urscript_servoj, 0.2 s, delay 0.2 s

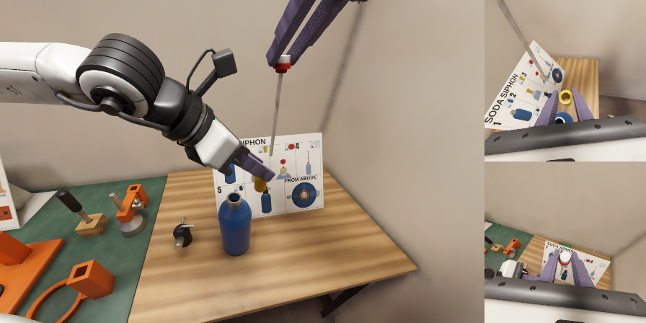R joints 108 9 -49 86 -106 100 37, 501 50 522, 58 44 -69, 61 -79 0, 31. L joints 131 53 -105 132 -86 51 38, 420 59 325, 48 -51 -72, -73 -68 0, 35. Torso joints 318. Base. Camera 154 24 542, 77 23 -60, 28 -96 0
servoj([1.8811, 0.1617, -0.8468, 1.5001, -1.8538, 1.7392, 0.6401]) # right
rq_move(194) # right
servoj([2.2805, 0.9245, -1.8242, 2.3090, -1.4945, 0.8856, 0.6718]) # left
rq_move(186) # left
set_torso([0.318])
set_base([0.000, 0.000, 0.0000])

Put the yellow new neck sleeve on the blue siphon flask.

servoj([1.8818, 0.1616, -0.8472, 1.4995, -1.8535, 1.7403, 0.6402]) # right
rq_move(214) # right
servoj([2.1980, 1.1935, -1.8092, 2.3059, -1.3003, 0.9280, 0.1890]) # left
rq_move(255) # left
set_base([0.000, 0.000, 0.0002])
